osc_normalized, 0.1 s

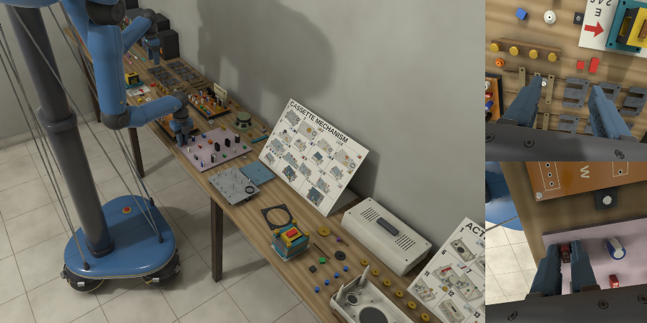R 331 -137 15, -1 0 -100, 100 2 -1, 17. L 445 369 181, 0 0 -100, 0 100 0, 60. Base. Camera -253 -1360 1068, 46 60 -65, 82 -58 4

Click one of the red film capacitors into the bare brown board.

[0.000, 0.000, 0.000, 0.000, 0.000, 0.000, 1.00, 0.000, 0.000, 0.000, 0.000, 0.000, 0.000, -0.27, 0.000, 0.000, 0.000]
